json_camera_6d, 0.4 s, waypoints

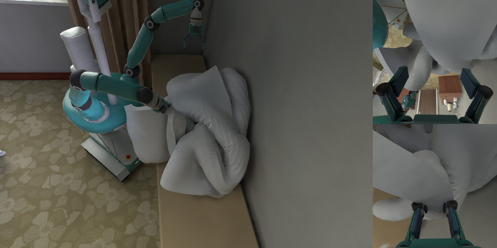R -100 -78 1075, 33 18 93, 70 -70 -11, 22. L 43 -458 1224, -9 86 50, 100 7 5, 96. Camera 1841, 11 -59 -80
{"right": {"position": [-0.100, -0.078, 1.075], "rotation": [-0.630, -0.689, 0.358, 0.703, -0.702, -0.112], "gripper": 0.022}, "left": {"position": [0.043, -0.458, 1.224], "rotation": [-0.009, -0.507, 0.862, 0.996, 0.070, 0.052], "gripper": 0.096}}

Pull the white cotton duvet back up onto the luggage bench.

{"right": {"position": [-0.043, -0.138, 1.038], "rotation": [-0.518, -0.742, 0.425, 0.738, -0.639, -0.217], "gripper": 0.014}, "left": {"position": [0.043, -0.458, 1.224], "rotation": [-0.009, -0.506, 0.862, 0.996, 0.070, 0.052], "gripper": 0.096}}
